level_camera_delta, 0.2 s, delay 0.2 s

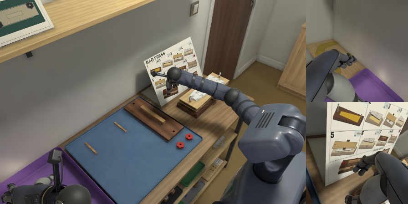R 84 890 1049, -7 100 0, 14 1 99, 50, tips 15 14 125, 24 79 126, 6 79 125, -10 41 66, -22 39 59. L -335 608 331, -32 65 69, 93 7 36, 96, tips 15 12 123, 21 -106 124, 4 -106 125, -13 -107 122, -28 -104 102. Camera 1029, -1 68 73, 100 1 0

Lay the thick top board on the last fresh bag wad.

R465512458505528520499t500500500i500500500m500500500r500500500l501501500 L500500500
